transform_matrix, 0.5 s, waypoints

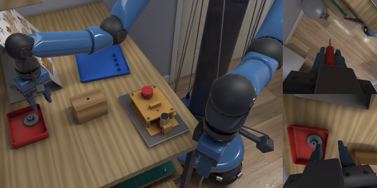R 585 -502 62, 1 -1 -100, -91 42 -1, 42. L 695 51 161, 6 -2 -100, -96 26 -7, 27. Base. Camera 1045 14 723, -66 -23 -72, -34 94 0
right matrix: -0.422 -0.906 0.007 0.585 -0.906 0.422 -0.006 -0.502 0.003 -0.008 -1.000 0.062; gripper: 0.042
left matrix: -0.262 -0.963 0.063 0.695 -0.965 0.261 -0.016 0.051 -0.001 -0.066 -0.998 0.161; gripper: 0.027
base: 0.000 0.000 0.000

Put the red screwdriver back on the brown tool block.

right matrix: 0.414 -0.896 0.158 0.496 -0.898 -0.431 -0.090 -0.455 0.149 -0.104 -0.983 0.044
left matrix: -0.262 -0.963 0.065 0.695 -0.965 0.261 -0.017 0.051 -0.001 -0.067 -0.998 0.161; gripper: 0.000
